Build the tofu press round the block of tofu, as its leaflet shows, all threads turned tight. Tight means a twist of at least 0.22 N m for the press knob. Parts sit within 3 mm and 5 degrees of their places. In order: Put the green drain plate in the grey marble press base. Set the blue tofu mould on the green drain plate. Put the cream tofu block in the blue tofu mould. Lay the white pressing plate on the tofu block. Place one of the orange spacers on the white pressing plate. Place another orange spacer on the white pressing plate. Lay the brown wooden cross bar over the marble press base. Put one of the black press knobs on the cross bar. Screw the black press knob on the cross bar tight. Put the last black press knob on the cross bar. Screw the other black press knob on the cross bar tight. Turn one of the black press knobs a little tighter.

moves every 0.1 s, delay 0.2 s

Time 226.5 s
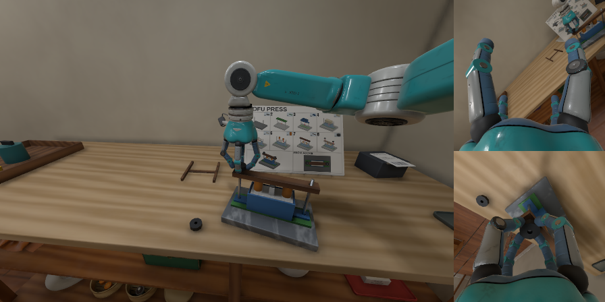C525 R507554339502600498592498460027t500481623i520500623m500521623r479500623e576508325 L397494241538507592593495463126t500573623i573500623m500427623r427500623e406538146 E469524

R501500500500556500500e503501499
R502500500500556500500
R502500500500556500500
R502500500500556500500e503501499
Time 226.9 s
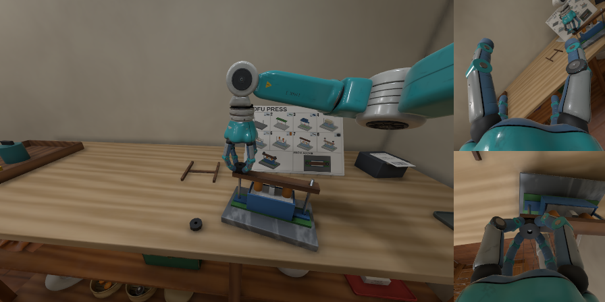C525 R507554340500600498532498405027t500481623i520500623m500522623r479500623e577509325 L397494241538507592593495463126t500573623i573500623m500427623r427500623e406538146 E469524

R502500499500556500500
R502500499500556500500
R502500499500555500500e502501499
R502500499500556500500
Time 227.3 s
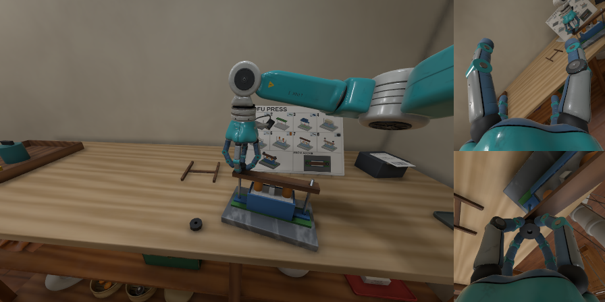C525 R507554340498600498450498414027t500481623i520500623m500522623r479500623e578511323 L397494241538507592593495463126t500573623i573500623m500427623r427500623e406538146 E469524

R502500499500552500500
R502500499500532500500
R501500499500511500500i482499492m500480490r518499491
hold
